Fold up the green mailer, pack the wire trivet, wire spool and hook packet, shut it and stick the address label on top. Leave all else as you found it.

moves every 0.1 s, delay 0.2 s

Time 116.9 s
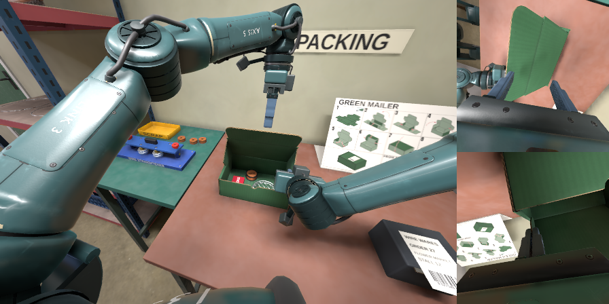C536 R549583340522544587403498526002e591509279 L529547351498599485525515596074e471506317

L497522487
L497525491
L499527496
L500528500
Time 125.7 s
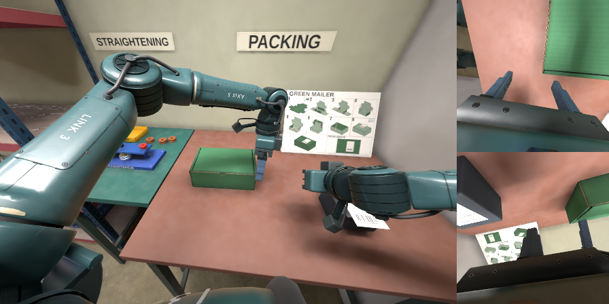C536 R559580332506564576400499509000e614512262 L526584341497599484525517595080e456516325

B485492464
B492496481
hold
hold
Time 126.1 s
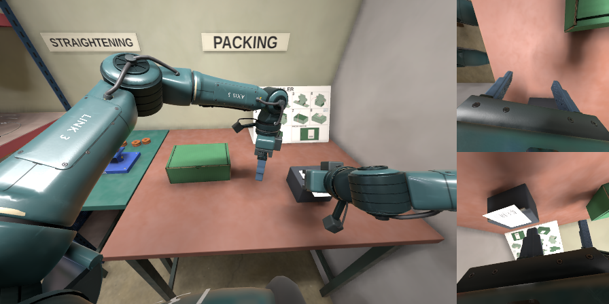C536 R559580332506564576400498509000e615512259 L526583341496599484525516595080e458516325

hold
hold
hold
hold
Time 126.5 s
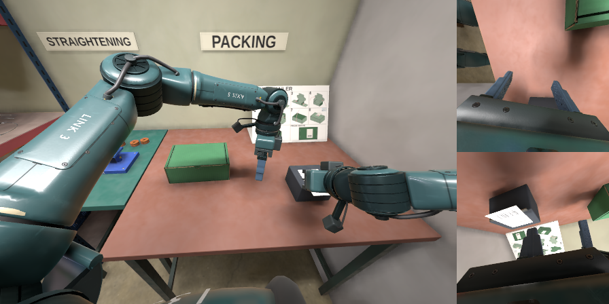C536 R559580332506564576400499509000e616512258 L526584341497599484525517595080e459516324

R503500493500500508524 L500500500500500500460
R505500484500500517500e529523467 L500500500500500500460
R509500475501500526500e538538447 L501500500500500500460
R512501471501500532500e536540431 L500500500500500500460
R512501470501500535500e527536424 L500500500500500500460
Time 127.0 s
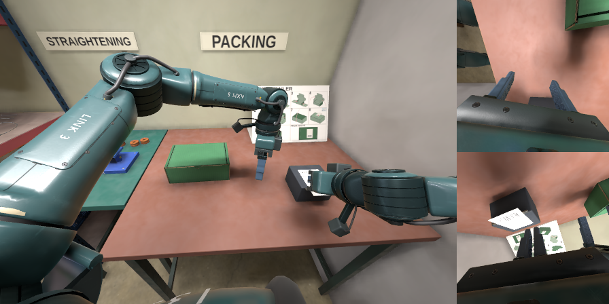C536 R560580329501565576401491509005e622517251 L526584341497599484525517595073e459516324

R511501471501500535500e514534428 L499499501500499500460
R511505478501500535500e506530438 L493499506501495500460
R510510487501500536500e501523456 L486498512501489500500
R510514497501501536500e498510483 L478497519502482500500
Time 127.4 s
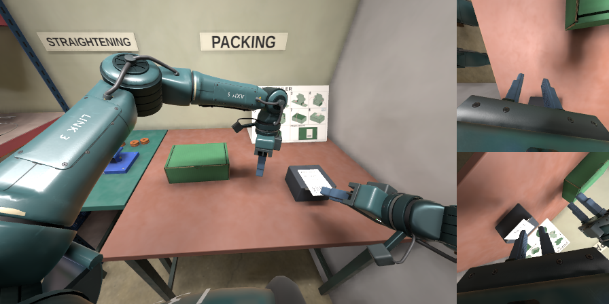C536 R566580316468555577420441509024e633533220 L526584341497599484525517595032e459516324

R511517505501501535500e500500507 L473497524503478499500
R511520509501500534500e502502523 L470496526503477499500
R511521513502501533500e502512532 L470495527502476500500
R505516517501500523500 L471496526502476500500
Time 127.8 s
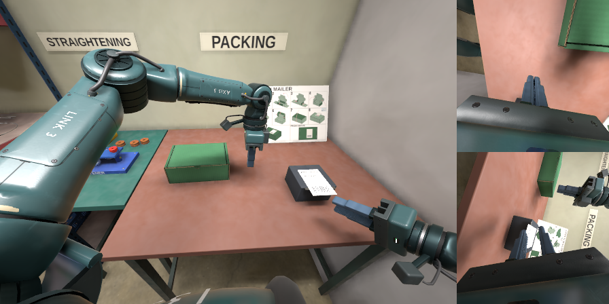C536 R570585314445530578461408508024e633538211 L518582348501599486501514599000e451514324

R501509520501500511500 L471496526503476500500
R499502514501500504500 L470495526503476499500
L470495526503476499500
L471495526503477500500
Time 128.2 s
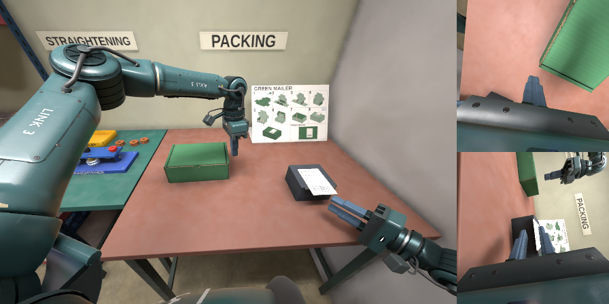C536 R573592320439509578494400507024e633541225 L507580358505599490470511595000e441512323

L471496526503477500500
Re501506494 L471496526503476500500e485503499
L470496526503476500500
L470496525503476500500
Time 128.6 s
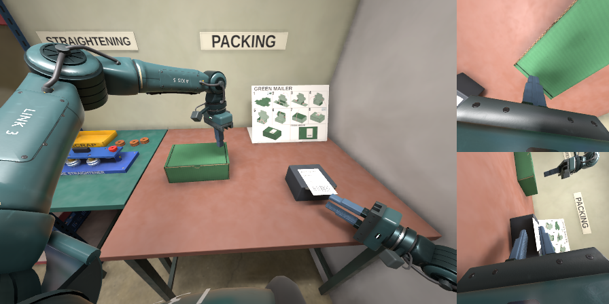C536 R573592322438507579496400506024e633541226 L492578372509600497435508576000e433512322

L472496525503477500500
L477496521502481500500e493508501
L483497516502486500500
L490499509501493500500
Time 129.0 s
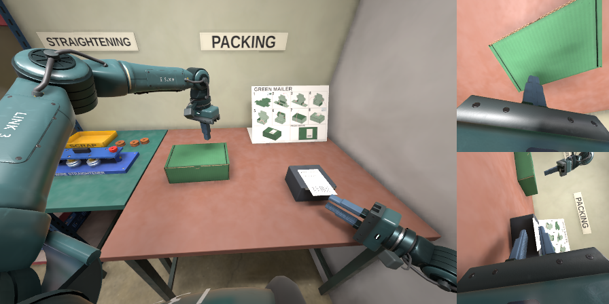C536 R573593322439507579496400506024e634544225 L480577383509600504412506548000e429514322

hold
L500500500500500500500
hold
hold
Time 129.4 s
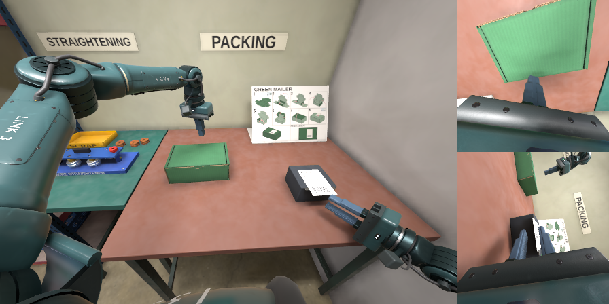C536 R573593322439507579496400506024e634544225 L475576387508599506407505536000e427516323

R499500504
R499500509e499504506
R500501511e499506506
R500501510
R500500509
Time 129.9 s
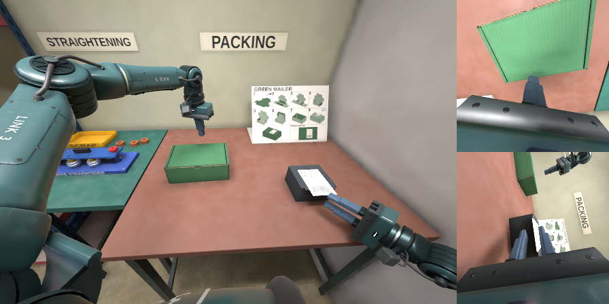C536 R573592324439507579496400506024e633544226 L475576387508599506407505536000e427516323

R499500507
Re500502500
hold
hold
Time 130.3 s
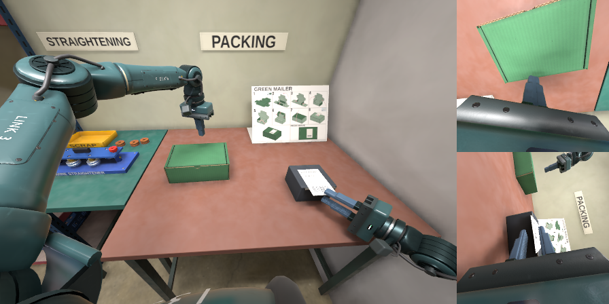C536 R573593328438507578496400506024e633545229 L475576387508599506407505536000e427516322

hold
R500500500500500500476
hold
hold
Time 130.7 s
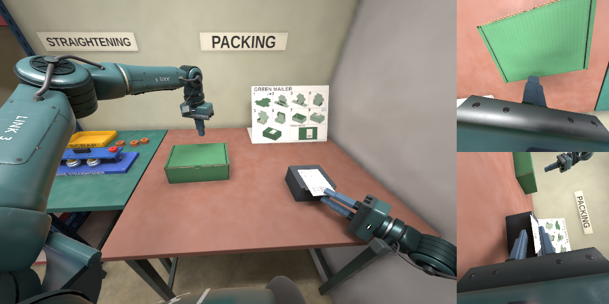C536 R573593328439508579496400506024e633546229 L475576387508599506407505536000e427516323

hold
hold
hold
hold
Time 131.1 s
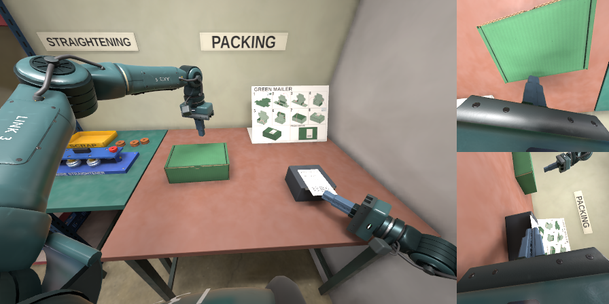C536 R573592328439507579496400506001e633546229 L475576387508599506407505536000e427516323

R500503501
hold
hold
R500502502
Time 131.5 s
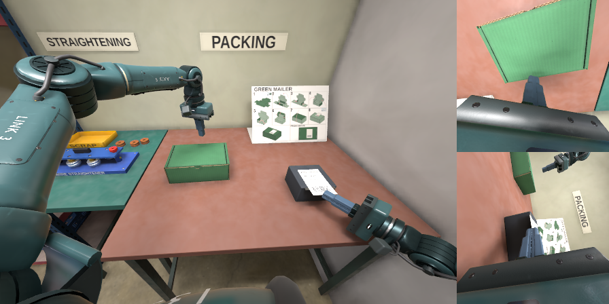C536 R573592328438506579498400506000e633546229 L475576387508599506407505536000e427516323

R500497502
R500491501
R500480500
R500472500
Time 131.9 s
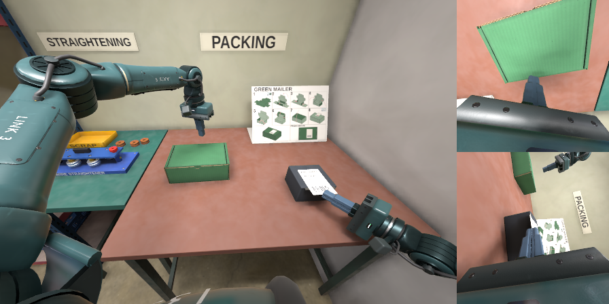C536 R573592328438507579497400506000e633546229 L475576387508599506407505536000e427516323

R500474500
R500481500
R500490500
R500496500
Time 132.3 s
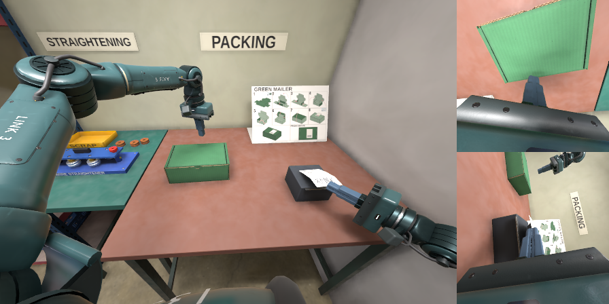C536 R573582328438508578496400506000e634542225 L475576387508599506407505536000e427516323

hold
hold
R489500505
R476501509
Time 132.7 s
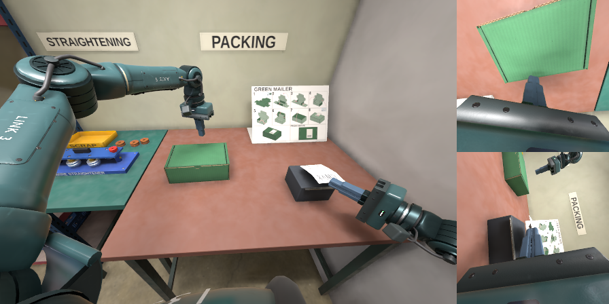C536 R573579328438508578496400506000e634541224 L475576387508599506407505536000e427516323

R464501513499499500500
R457500516
R456501516
R460501514499500500500
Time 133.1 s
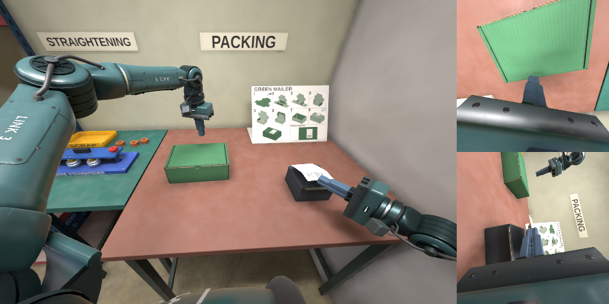C536 R564579332438508578496400507000e633544230 L475576387508599506407505536000e427516323

R460500514
R455500516
R454501518499500499500
R454502518e474483550
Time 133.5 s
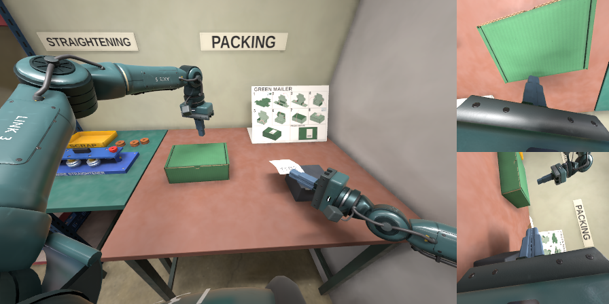C536 R546579338437509578496400508000e629552243 L475576387508599506407505536000e427516323

R454501518e469486548
R453501518499500500500e467491543
R453501517e463493540
R453501517
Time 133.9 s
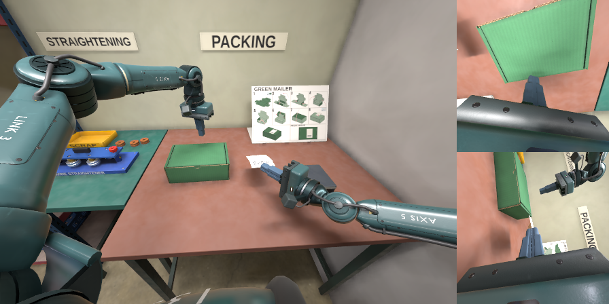C536 R525579346437510577496401509000e617546265 L475576387508599506407505536000e427516323

R452500517
R452500517499499500500e457498529
R453500517e455496526
R453500517
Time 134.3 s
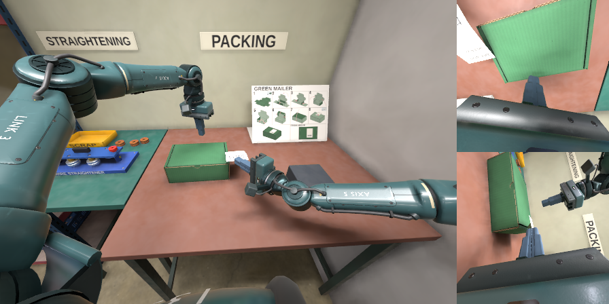C536 R504579354437511577496401510000e601544281 L475575387508599506407505536000e427516322

R454502516499500499500
R458503515
R469508511
R485515506
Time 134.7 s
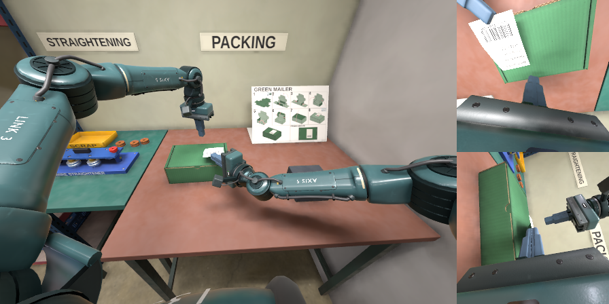C536 R484581361436512576495401512000e581545291 L475576387508599506407505536000e427517322

R496516502e495512500
R500514500e499509499
R500509499500499500500e500507499
Re502503499
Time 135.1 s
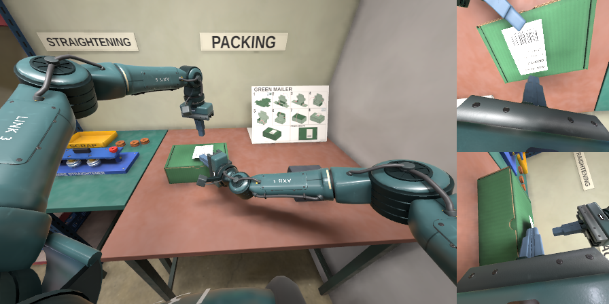C536 R475586364437513576495401512000e572549293 L475576387508599506407505536000e427516322

R501502500
hold
hold
L501507499
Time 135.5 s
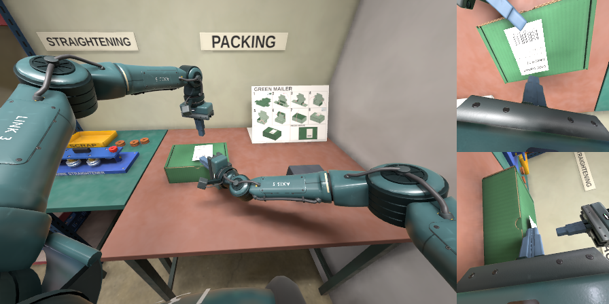C536 R475587364436512576495401512000e572551293 L475576387508599506407505536000e427516322

L501515499
L500522499
L500525499
L500524500
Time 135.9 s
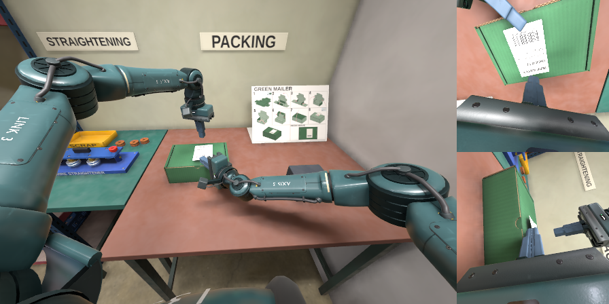C536 R475587364436512576495401512000e572551293 L475579387508599506407505536000e427517323

L500520500
L501515500
L500510500
L500506500
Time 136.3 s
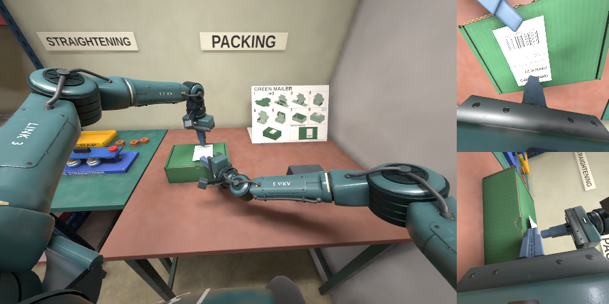C536 R475587364436513576495401512000e572551293 L475588387508599506407505536000e426521324

L500505500
L500505500500500500500
hold
hold
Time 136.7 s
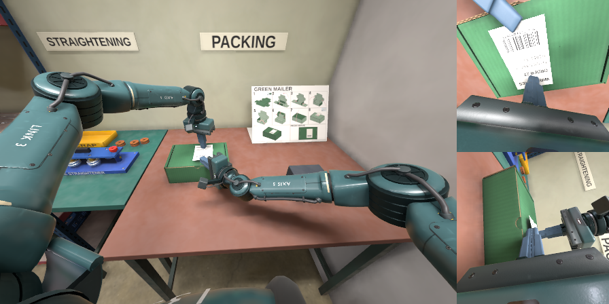C536 R475588364436512576495401512000e572551293 L475591387508599507407506536000e426523324

R500500500500500500514
hold
hold
hold
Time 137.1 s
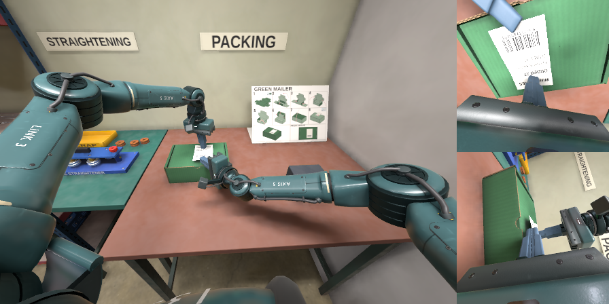C536 R475588364436512576495401512000e572551293 L475591387509599507407506536000e426523324

R500504500
R500503500
R500502500
hold
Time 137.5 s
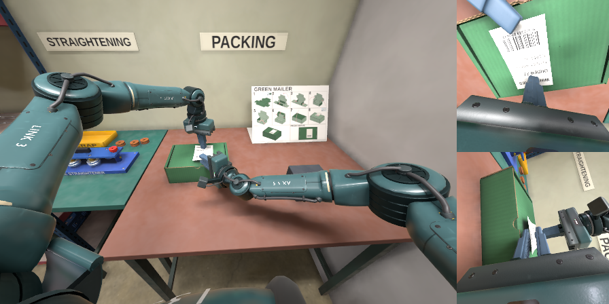C536 R475586365436512576495401512013e572551293 L475591387508599507407505536000e426523325

R504501497
R510500492
R518498490
R523493492
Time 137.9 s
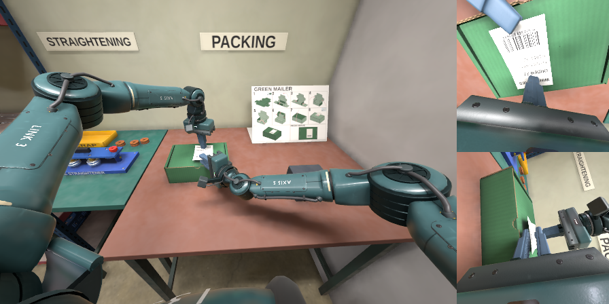C536 R475586364436512576495401512014e573550293 L475591387509599507407506536000e426523324

R529486496e528483492
R537481502
R542480511
R543484519
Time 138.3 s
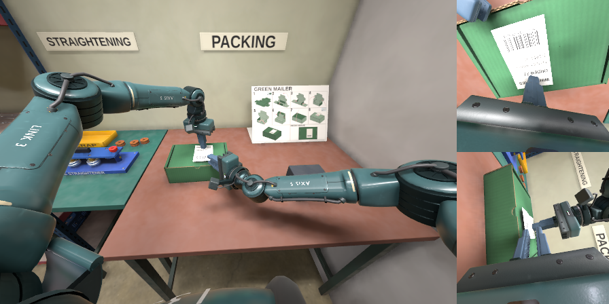C536 R485583360436512576495401512014e583546290 L475591387508599507407506536000e426523324

R539490521
R531493518
R519496513
R508498506
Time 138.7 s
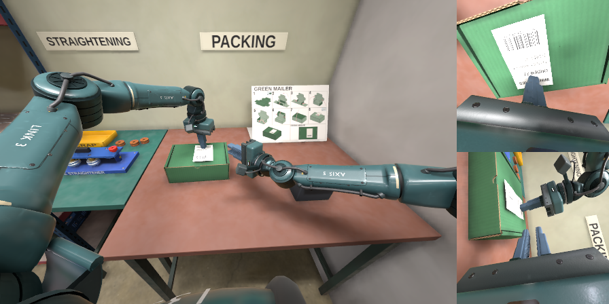C536 R503575367436512576495401512014e596544284 L475591387508599507407505536000e426523324

hold
hold
hold
hold
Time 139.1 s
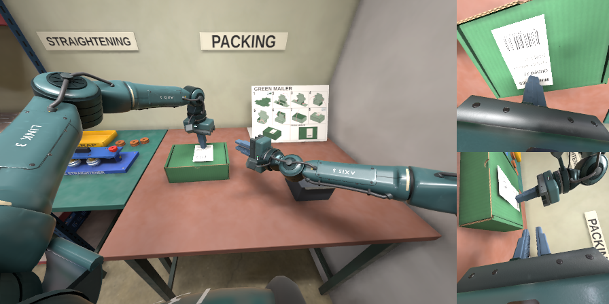C536 R508574370436512576495401512014e599546283 L475591387508599507407505536000e426523324

hold
R499501501
hold
R499500501
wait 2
L500499500
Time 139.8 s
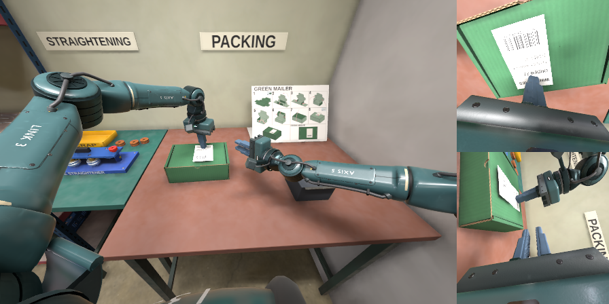C536 R508574370436512576495401512014e598546283 L475591387508599507407505536000e426523324

L500495498
L501492489
L501493480
L502499477
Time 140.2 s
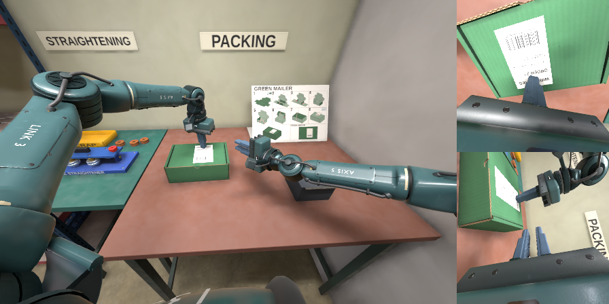C536 R508574370436512576495401512014e598545283 L475590386508599506407505536000e426522324

L502505480
L501508488
L500508496e496506501
L500499498e496504500
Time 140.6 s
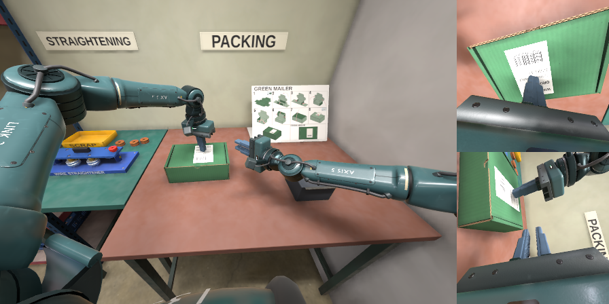C536 R508574370436512576495401512014e598545283 L476589378508599507407505536000e420519321

L500491494
L502492484
R500500500 L502497475
L502503478
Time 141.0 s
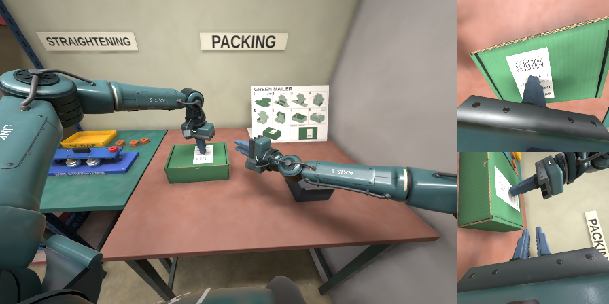C536 R508575370436512576495401512014e598546283 L476590375508599507407505536000e418521321

L501506485
L501508493
L500508498
L500505500
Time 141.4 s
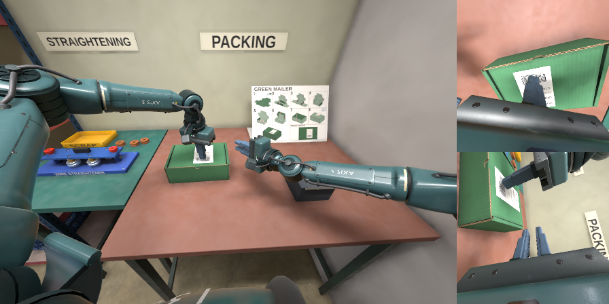C536 R508575370436512576495401512014e598546283 L477590367508599507407505536000e414519319

L500500500
L500495500
L500489500
L500490500
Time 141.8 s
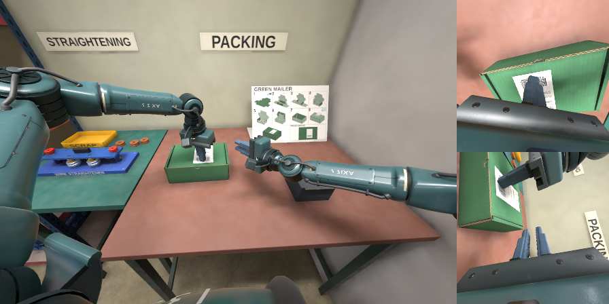C536 R508575370436512576495401512014e598546283 L477592366508599507407505536000e414520319

hold
L500500501
hold
R500500500500500500540 L500499500500500500540
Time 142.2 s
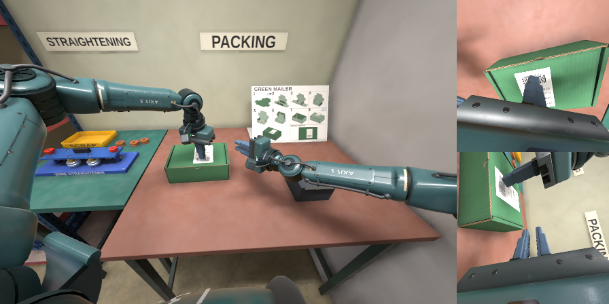C536 R508575370436512576495401512014e598546283 L477589366508599507407505536000e414519318

R501500500500500500540 L496492499500500500540
R502500501499500500540 L489484499500500500540
R505500502500500500535 L474483498500500500540
R508500503 L461486497500500500540
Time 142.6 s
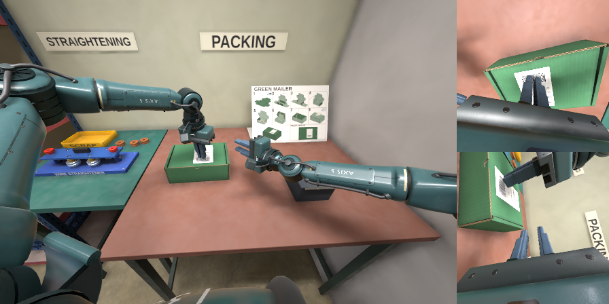C536 R508575370436512576495401512020e598546283 L477588366508599506407505536005e413519318

R508500503 L455488497500500500533e469501479
R508499503 L455488497
R508500503 L455488496
R509500503 L455488496
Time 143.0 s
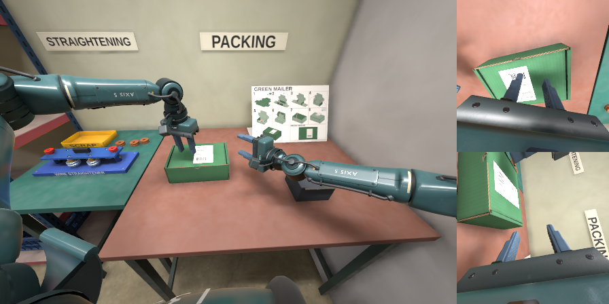C536 R511575371436512576495401512060e600547281 L461581365508599507407505536045e402518311

R508500503 L455488497e475514479
R508499503 L457488497e479516482
R506500503 L464491497e484511484
R505500502 L473493498
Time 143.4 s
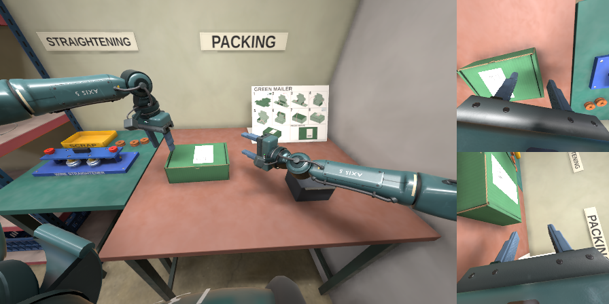C536 R514574372436512576495401512060e602549280 L442575364509599507407505537060e390523301

L486496499
L496499500
R500500500
L500500500
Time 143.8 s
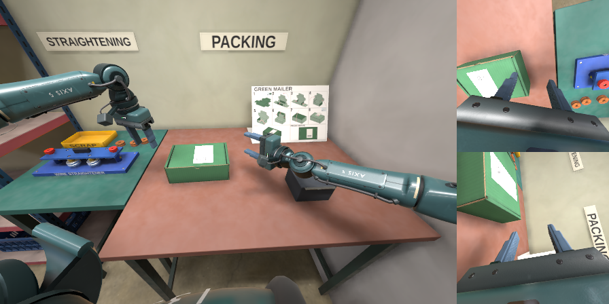C536 R517574373436512576495401512060e603551279 L430572363509599507407505536060e385526296

hold
hold
hold
hold
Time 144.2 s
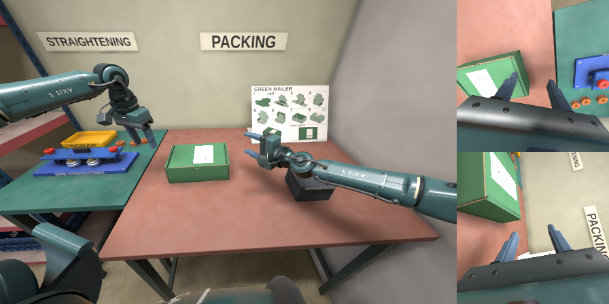C536 R516574373436512576495401512060e602551279 L430572363508599507407505536060e385526296

hold
hold
hold
hold
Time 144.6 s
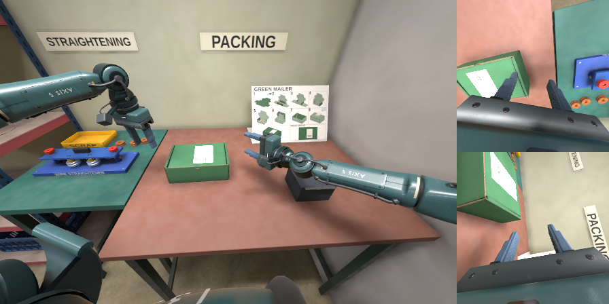C536 R517574373436512576495401512060e602551279 L430572363508599507407505536060e385526296

done
